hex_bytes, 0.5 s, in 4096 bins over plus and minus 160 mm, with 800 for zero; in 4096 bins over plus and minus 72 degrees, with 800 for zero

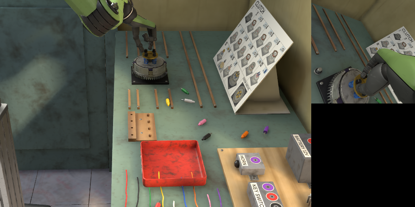R -15 700 1529, 15 98 -14, 84 -5 54, 8, tips 16 30 125, 16 64 126, 7 43 71, -10 40 65. Base. Camera 814, 2 53 85, 100 -3 0

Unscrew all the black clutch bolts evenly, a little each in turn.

7C58066D47DC7E980DEAE800800800800800800801802813800800800800800800
